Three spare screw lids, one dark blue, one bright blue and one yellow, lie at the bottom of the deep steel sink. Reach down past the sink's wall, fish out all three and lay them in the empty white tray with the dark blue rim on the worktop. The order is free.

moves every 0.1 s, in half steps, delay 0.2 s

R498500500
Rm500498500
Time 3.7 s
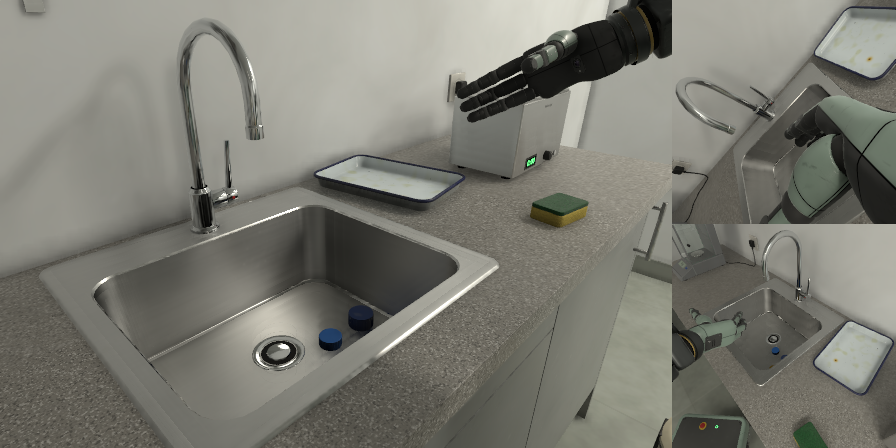C525 R548518389414526457470542586096t515488623i521606624m504606625r487607622e603508364

Ri498500500m500481499r500489501
Ri496500500m500456485r500458494
Ri495500500m502445462r502437467
Rm502460457r503450448
Ri498500500m502483470r502479458
Rr501497480
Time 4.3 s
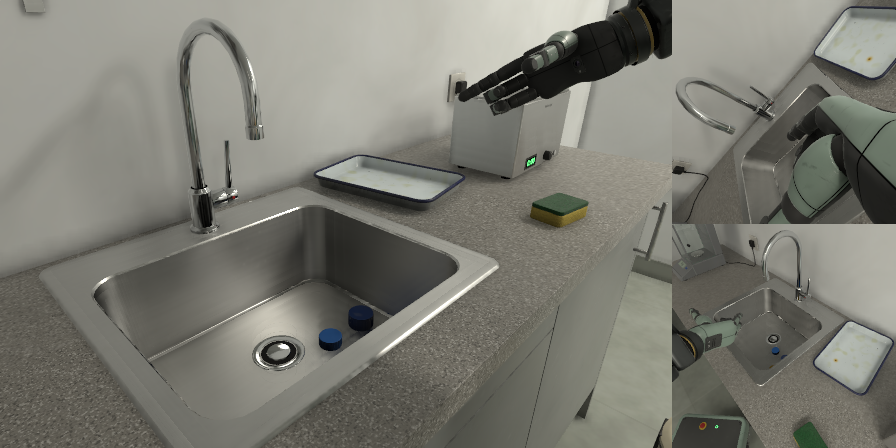C525 R548518389414526457470542586073t515488623i516605624m505547591r489543590e603508364

Rm500499494r500499493
Ri499500500m500500495r500500495
R493508505499504496500t500503501i500496501
R486520512496510489500t500507501i500493501
R478538521495518483500t500510501i500491501
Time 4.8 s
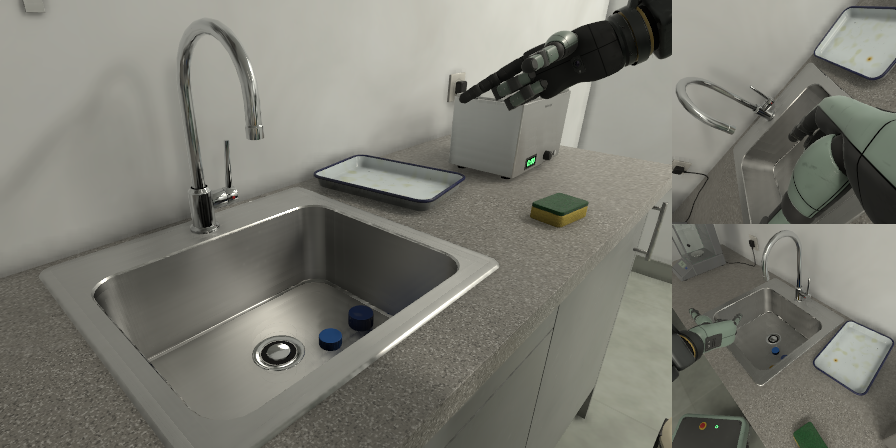C525 R548518389413526457470542586071t515488623i515604624m506544575r490540567e603508364

R473552526492526476500t500511500i500490500
R469562529492530472500t500510500i500494500
R466564531493532470500t500505500i500494500
R466566531493532468500t500505500i500496500
R469568529493532468500t500510500i500489500m500500499r500500499
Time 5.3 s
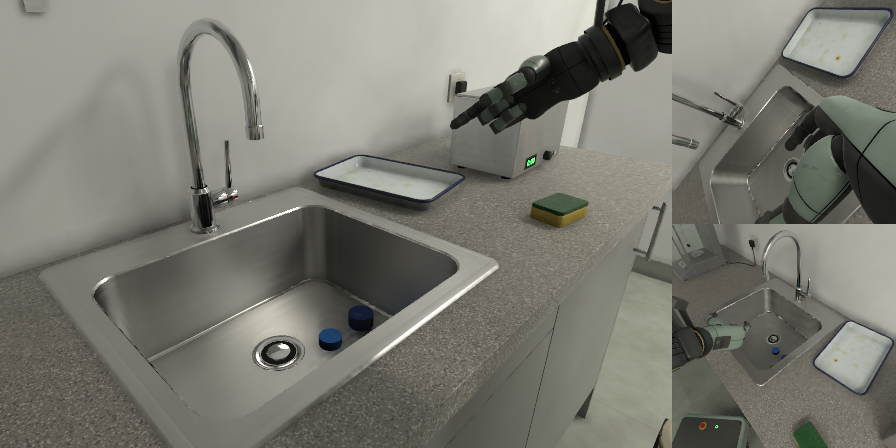C525 R543530395413539471494550586049t515503624i515591625m506544574r490540566e594511363

R469570525493534470500t500502500i500498500m501500500
R470572523495534471500m501500500
R468574521495536471500m500500501
R468576519497536471500
R469576517496536473500
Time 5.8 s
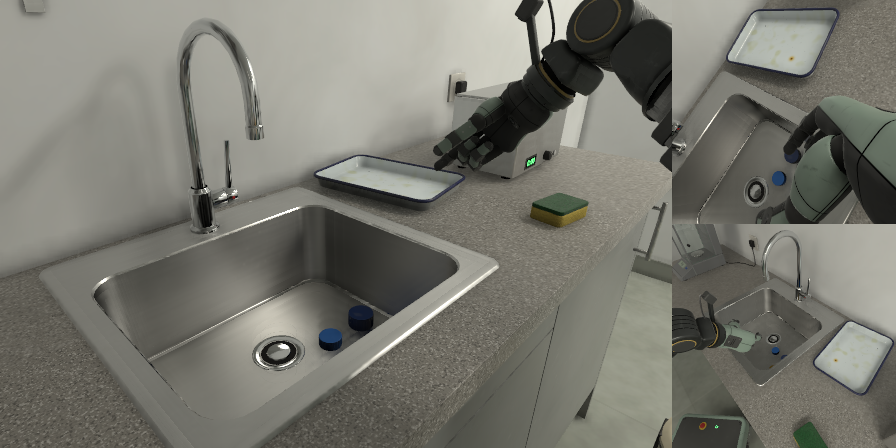C525 R536547402419558491528552581044t515507624i515587625m507544574r490540566e580516361

R469578517498534473500
R467578517498534473500r500500501
R467580515499536471500
R465582514499536471500
R465582514501536472500
